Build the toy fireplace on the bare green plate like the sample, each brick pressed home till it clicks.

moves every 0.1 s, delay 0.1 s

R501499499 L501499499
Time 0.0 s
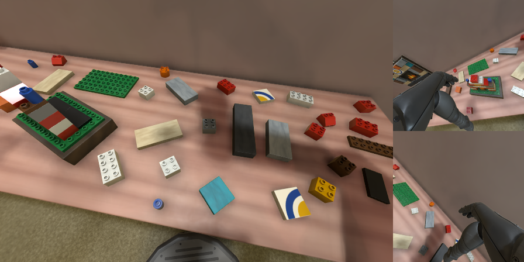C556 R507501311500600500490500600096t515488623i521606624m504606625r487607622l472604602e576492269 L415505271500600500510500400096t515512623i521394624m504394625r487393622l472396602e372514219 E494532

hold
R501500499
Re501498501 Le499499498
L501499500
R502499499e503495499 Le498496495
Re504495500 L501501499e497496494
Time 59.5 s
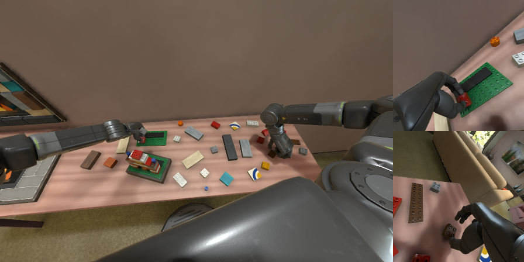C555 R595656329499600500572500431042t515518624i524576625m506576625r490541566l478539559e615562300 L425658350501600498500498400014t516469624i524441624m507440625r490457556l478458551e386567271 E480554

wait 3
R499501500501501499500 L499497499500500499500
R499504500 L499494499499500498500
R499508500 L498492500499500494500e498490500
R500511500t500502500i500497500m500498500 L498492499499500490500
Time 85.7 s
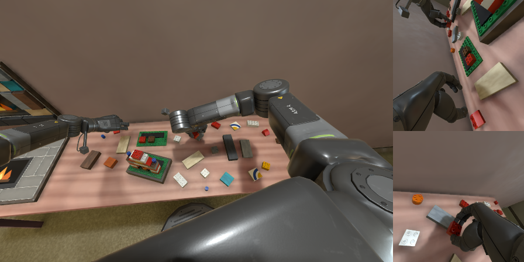C555 R494648350500600498559501581026t515526624i524567625m506567625r489542556l478542551e554576331 L397651359487584552403501474043t514482624i524425625m507424626r490459566l479461560e384563268 E480554

R458502499500480501500
R458502500500481501500
R457503500500481500500
R457504499500480500500
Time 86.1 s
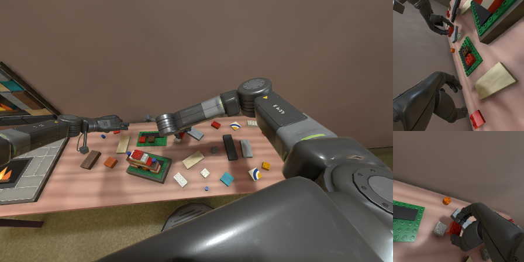C555 R476650350500600498533502594026t515526624i524567625m506566625r489542556l478542551e542575331 L397651359487584552403501474043t514482624i524425625m507424626r490459566l479461560e384563268 E480554

R459505499500481501500
R460507499500481501500
R465510499500484501500
R473511499500487501500
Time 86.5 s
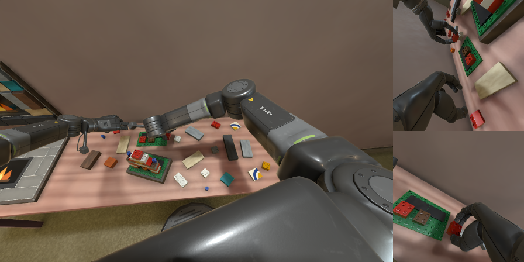C555 R458653350501600498505502600026t515526624i524567625m506567625r489542556l478542551e531575329 L397651359487584552403501474043t514482624i524425625m507424626r490459566l479461560e384563268 E480554

R483511500500492501500
R493510500500496501500
R499507499
R501502499
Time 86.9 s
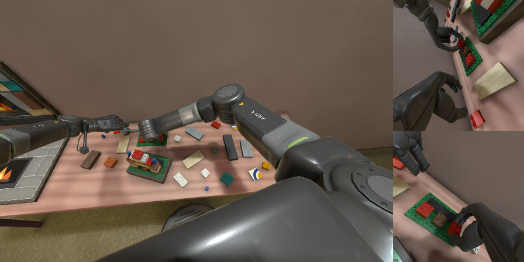C555 R450658350501600498492503600026t515526624i524567625m506567625r489542556l478542551e525578327 L397651359487584552403501474043t514482624i524425625m507424626r490459566l479461560e384563268 E480554

hold
hold
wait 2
R503499500
hold
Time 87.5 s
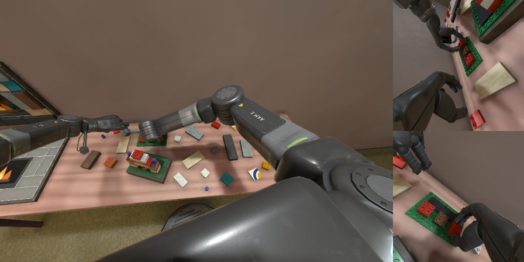C555 R449658350501600498492502600026t515526624i524567625m506566625r489542556l478542551e525578327 L397651359487584552403501474043t514482624i524425625m507424626r490459566l479461560e384563268 E480554

R503499500
hold
hold
hold
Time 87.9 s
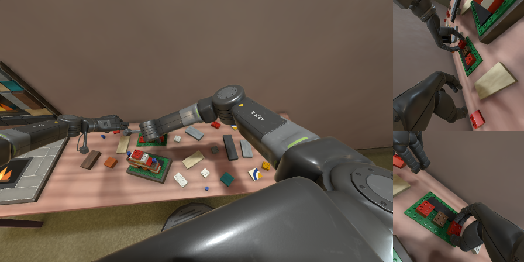C555 R450659350501600498492502600026t515526624i524567625m506566625r489542556l478542551e525578327 L397651359487584552403501474043t514482624i524425625m507424626r490459566l479461560e384563268 E480554

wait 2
R501501501501500500500
R501502502
R501503502
R501503501
R501504500
